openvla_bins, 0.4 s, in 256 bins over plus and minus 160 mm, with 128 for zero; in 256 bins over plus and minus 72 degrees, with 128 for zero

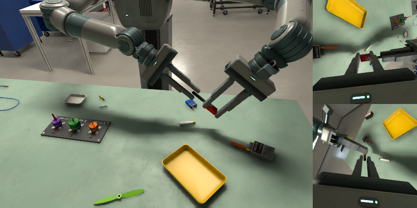R 119 -36 611, 78 62 5, -60 72 35, 17. L 176 15 594, -51 60 61, -78 -62 -4, 39. Camera 481, -5 -77 -64

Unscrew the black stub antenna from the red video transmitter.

128 128 128 195 181 132 34 128 128 128 128 128 128 58
